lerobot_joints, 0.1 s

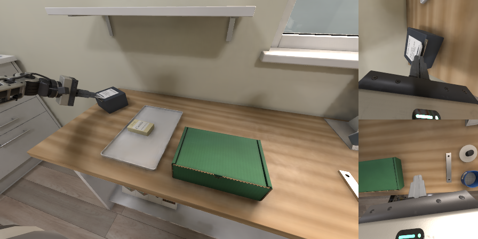R joints 94 62 -65 123 -89 99 49, 406 -229 214, 37 8 -93, 20 -98 0, 0. L joints 97 82 -113 56 -22 47 -167, 512 606 95, 79 -28 -54, -51 18 -84, 0. Torso joints 277. Base. Head 20 39. Camera 120 30 402, 73 27 -62, 35 -94 0
{"right_j1.pos": 94.3, "right_j2.pos": 62.1, "right_j3.pos": -64.8, "right_j4.pos": 123.5, "right_j5.pos": -89.2, "right_j6.pos": 98.8, "right_j7.pos": 49.4, "right_grip.pos": 0, "left_j1.pos": 96.7, "left_j2.pos": 82.5, "left_j3.pos": -113.2, "left_j4.pos": 55.8, "left_j5.pos": -22.3, "left_j6.pos": 47.4, "left_j7.pos": -167.2, "left_grip.pos": 0, "t1.pos": 276.7, "forward.pos": 0.0, "left.pos": 0.0, "turn_left.pos": 0.0, "pan.pos": 20.4, "tilt.pos": 38.6}

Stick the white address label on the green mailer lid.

{"right_j1.pos": 94.3, "right_j2.pos": 62.1, "right_j3.pos": -64.8, "right_j4.pos": 123.5, "right_j5.pos": -89.1, "right_j6.pos": 98.8, "right_j7.pos": 49.4, "right_grip.pos": 3, "left_j1.pos": 97.6, "left_j2.pos": 82.9, "left_j3.pos": -113.0, "left_j4.pos": 56.2, "left_j5.pos": -24.1, "left_j6.pos": 47.8, "left_j7.pos": -165.9, "left_grip.pos": 0, "t1.pos": 276.6, "forward.pos": 0.0, "left.pos": 0.0, "turn_left.pos": 0.0, "pan.pos": 20.4, "tilt.pos": 38.6}
